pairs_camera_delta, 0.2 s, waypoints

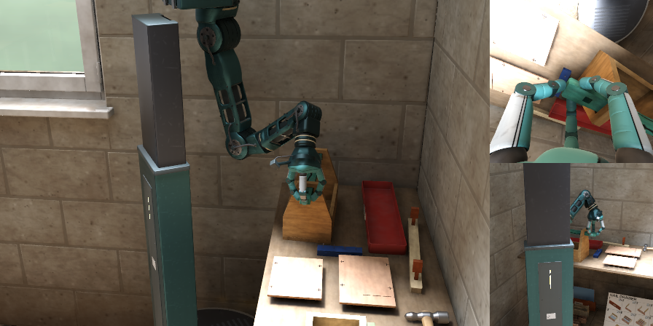R 174 101 1677, 5 93 38, 21 -38 90, 27, tips 0 -18 149, 20 12 151, -21 12 152. Base. Camera 921, -1 -92 -38

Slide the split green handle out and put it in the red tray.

position x=-9 y=+15 z=-39 rotation rx=-0.1 ry=+0.0 rz=+0.0 grip=-15 thumb thumb_x=+0 thumb_y=+3 thumb_z=-1 index index_x=-12 index_y=-7 index_z=-6 middle middle_x=+13 middle_y=-7 middle_z=-6 | base forward=+0 left=+0 turn_left=+0.0
